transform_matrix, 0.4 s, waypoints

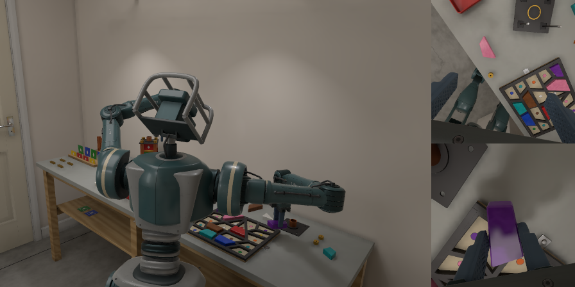R 366 -372 76, -1 0 -100, -90 -43 1, 37. L 477 149 374, 0 0 -100, 35 -94 0, 110. Base. Camera -940 -361 764, 94 21 -26, 22 -97 4
right matrix: 0.434 -0.901 -0.008 0.366 -0.901 -0.434 0.003 -0.372 -0.006 0.006 -1.000 0.076; gripper: 0.037
left matrix: 0.935 0.353 -0.003 0.477 0.353 -0.935 -0.004 0.149 -0.004 0.002 -1.000 0.374; gripper: 0.110
base: 0.000 0.000 0.000

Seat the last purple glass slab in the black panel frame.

right matrix: -0.146 -0.989 -0.010 0.400 -0.989 0.146 0.000 -0.330 0.002 0.010 -1.000 0.060; gripper: 0.000
left matrix: 0.935 0.353 -0.003 0.477 0.353 -0.935 -0.004 0.149 -0.005 0.003 -1.000 0.374
